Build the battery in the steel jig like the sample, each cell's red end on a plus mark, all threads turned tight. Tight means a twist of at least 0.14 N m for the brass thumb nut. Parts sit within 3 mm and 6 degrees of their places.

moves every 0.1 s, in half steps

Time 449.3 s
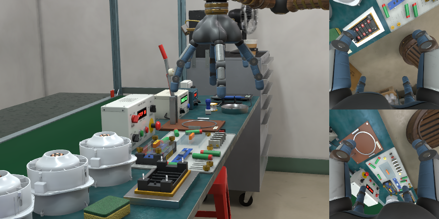C512 R547548677500600500498500400196t500390679i609500679m500609679r391500679e626489745 L531550538500600500502500600195t500610679i610500679m500390679r390500679e594473455

R503498499 L503498499t500499500i498500500m500502500r503500500
Lt500495501i492500502m500508502r509500502
Lt500481506i483500505m500517505r517500505
Lt500480506i483500505m500518505r517500505
Lt500484504i482500504m500518504r518500504
Lt500492501i482500503m500518503r518500503
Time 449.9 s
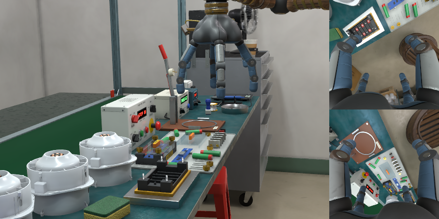C512 R547548677500600500498500400196t500390679i609500679m500609679r391500679e626489745 L531550538500600500502500600160t500589685i591500684m500410684r410500684e594473455

Lt500494500i482500502m500518502r518500502
Lt500494500i482500501m500518501r518500501
Lt500493499i482500500m500518500r518500500
Lt500493499i483500499m500518499r517500499
Lt500491498i486500498m500518498r513500498
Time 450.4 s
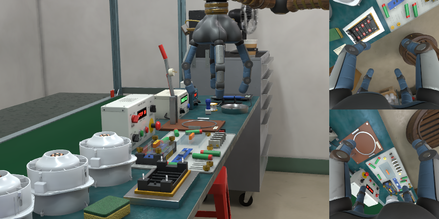C512 R547548677500600500498500400196t500390679i609500679m500609679r391500679e626489745 L531550538500600500502500600122t500578684i563500686m500437686r437500685e594473455

Lt500489498i490500498m500517498r510500498
Lt500489497i492500498m500517497r507500498
Lt500489497i493500498m500517496r507500498
Lt500492496i494500497m500517495r506500497
Lt500495498i495500497m500516494r505500497
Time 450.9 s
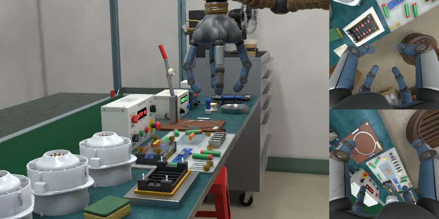C512 R547548677500600500498500400196t500390679i609500679m500609679r391500679e626489745 L531550538500600500502500600079t500562680i550500682m500463681r450500682e594473455

L504498498i496500497m500516493r504500497
Li497500498m500515493r503500498
Lm500515492
Lm500514492
Lm500514491
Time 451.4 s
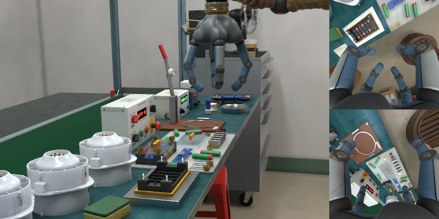C512 R547548677500600500498500400196t500390679i609500679m500609679r391500679e626489745 L531550538500600500502500600055t500560679i545500679m500484671r455500679e594473455

Lm500513490 B500499498
Lm500513490 B503494489
L503498499m500512489 B508485473
Lm500511489 B513476456
Lm500511488 B516469445
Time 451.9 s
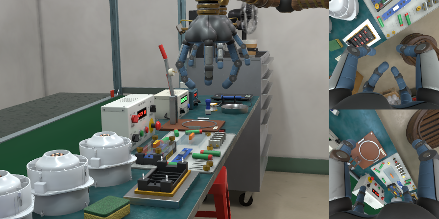C512 R552547694500600501490501401196t500390679i609500679m500609679r391500679e636489756 L525550556500600501510499599034t500559679i545500679m500506654r455500679e581473469

Lm500510488 B517465440
Lm500509488 B516466440
R506494494 Lm500509487 B514471447
Lm500508487 B511478459
Lm500507487 B506487475
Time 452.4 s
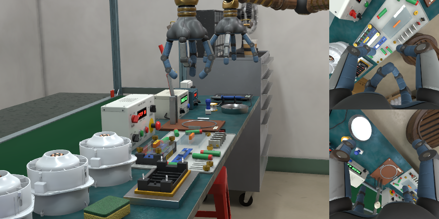C512 R571548742500600499469499405196t500390679i609500679m500609679r391500679e666489784 L516549613500600499531501595020t500559679i545500679m500520635r455500679e553472514

Lm500507487
Lm500505488
Lm500503490
Lm500501493
Lm500499494
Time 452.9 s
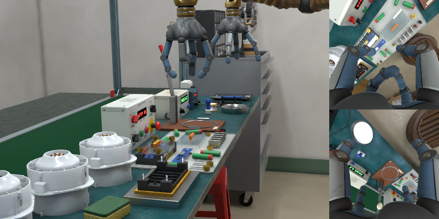C512 R573548743500600500468500405196t500390679i609500679m500609679r391500679e668489785 L516550615500600500532500595013t500559679i545500679m500527619r455500679e551473517

Lm500499495
hold
hold
hold
hold
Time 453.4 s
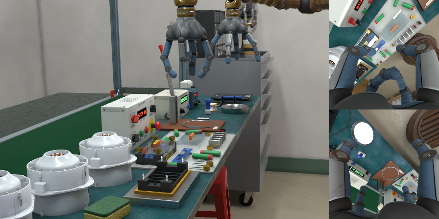C512 R573548744500600500468500405196t500390679i609500679m500609679r391500679e668489785 L516549616500600500532500595014t500559679i545500679m500526613r455500679e551473518

Lt500485501
Lt500491504
Lt500487502
Lt500487501
Lt500483499
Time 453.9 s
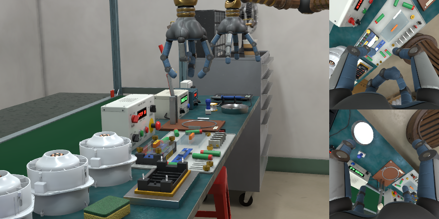C512 R573548744500600500468500405196t500390679i609500679m500609679r391500679e668489785 L516550616500600500532500595000t500543682i545500679m500526613r455500679e551473517

Lt500483498
Lt500482496
Lt500481494
Lt500481493
Lt500481492
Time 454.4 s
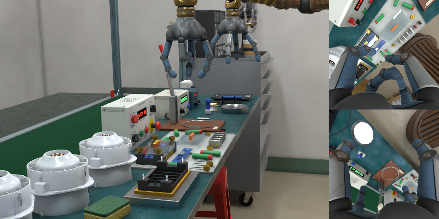C512 R573548744500600500468500405196t500390679i609500679m500609679r391500679e668489785 L516550616500600500532500595000t500514675i545500679m500526613r455500679e551473517

Lt500482491
Lt500483490
L502500501t500483489
L501508510500506500500t500488492
L498522522500516500500
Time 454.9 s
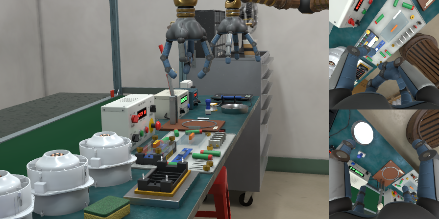C512 R573548744500600500468500405196t500390679i609500679m500609679r391500679e668489785 L516550617500600500534500594000t500490663i545500679m500525613r455500679e550473519

L494540543500528500500
L491556563500538500500t500495496
L492566573502544501500e474542576
L491570577502548501500e477544578
L490570579501548503500t500495496e480546584
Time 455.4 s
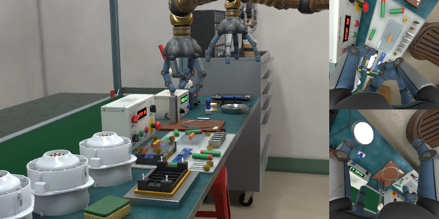C512 R573548744500600500468500405196t500390679i609500679m500609679r391500679e668488785 L513566635501600500566499575000t500489662i545500679m500525613r455500679e544484536

Re492504497 L491570577501548503500e484546585
L490570576502548501500e490550583
L489568578502548501500t500496496e494544588
L490570576503548502500
L490572576503548502500
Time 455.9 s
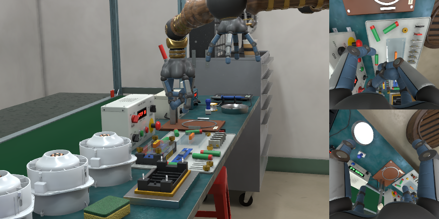C512 R573548744500600500468500405196t500390679i609500679m500609679r391500679e668488785 L509587657501600499593499537000t500488661i545500679m500525613r455500679e541496559

L491566575501546503500
L491562567501542503500e513538588
L493552548503530502500e512530564
L496538528503518502500
L498520511502510504500
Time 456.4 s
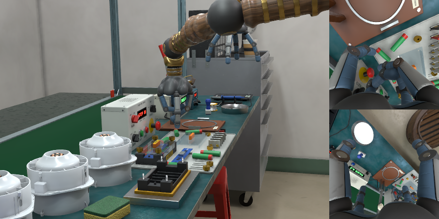C512 R573548744500600500468500405196t500390679i609500679m500609679r391500679e668488785 L507603673501600499600499505000t500487660i545500679m500525613r455500679e544506579

L500506500
L502500497502500501500
hold
hold
hold
L501508498
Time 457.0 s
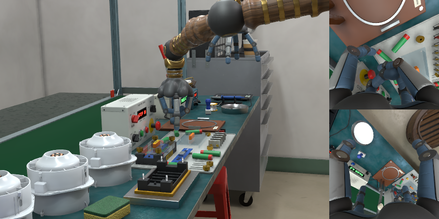C512 R573548744500600500468500405196t500390679i609500679m500609679r391500679e668488785 L507604673500600500600500503000t500487660i545500679m500525613r455500679e544506579

L501518498
L501524498
L501520498
L502514497
L502506497
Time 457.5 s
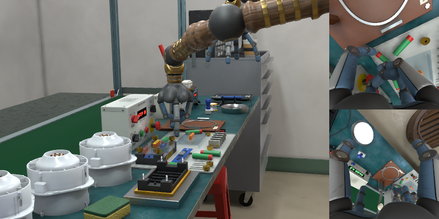C512 R573548744500600500468500405196t500390679i609500679m500609679r391500679e668488785 L507610674500600500600500503000t500487660i545500679m500525613r455500679e545510580

L502502497
L501500498
hold
hold
Li492500500r508500500
hold
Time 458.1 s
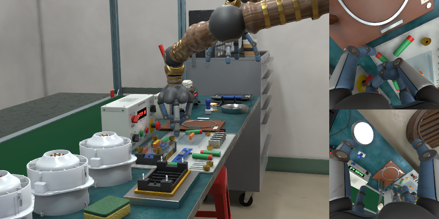C512 R573548744500600500468500405196t500390679i609500679m500609679r391500679e668488785 L507610674500600500600500503000t500487660i545500679m500525613r455500679e545510580

hold
Li494500499r506500499
Li491500498r509500498
Li489500497r512500497
Lt500496494i486500496r514500496
Lt500496495i485500495r515500495
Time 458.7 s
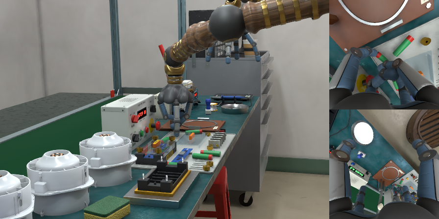C512 R573548744500600500468500405196t500390679i609500679m500609679r391500679e668488785 L507610674500600500600500503000t500486658i540500680m500524613r460500680e545510580

Lt500496495i484500494r515500494
hold
hold
L502486497
L502472497500498500500
L500454496500496500500e496476500
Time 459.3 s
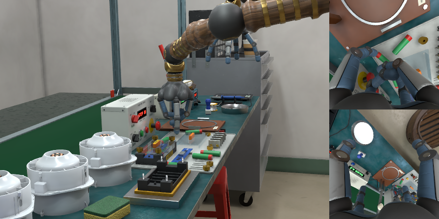C512 R573548744500600500468500405196t500390679i609500679m500609679r391500679e668488785 L507608673500600500600500504000t500485656i540500680m500524612r460500680e545509579

L501442491500494500500e493468496
L500448488500492500500e494472494
L500464488500492500500
L501482491
hold
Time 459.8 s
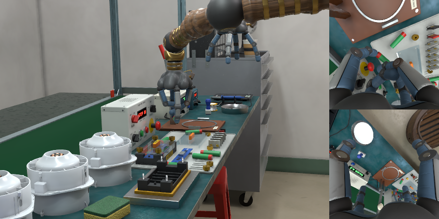C512 R573548744500600500468500405196t500390679i609500679m500609679r391500679e668488785 L507597671499600500600501510000t500485656i540500680m500525612r460500680e543502575

L501498498
hold
L502496497
L502486489500496500500
L501476477501492498500
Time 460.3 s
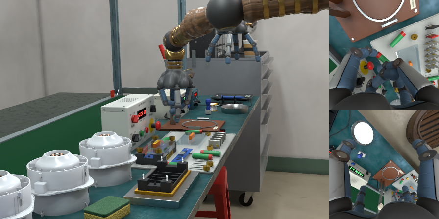C512 R573548744500600500468500405196t500390679i609500679m500609679r391500679e668488785 L507595670500600500599500512000t500485656i540500680m500524612r460500680e543501575

L496468450501486498500
L493466422500480500500e493482432
L493478403500478500500e496484417
L492492396500478500500e501494413
L492498393498476499500e506498412
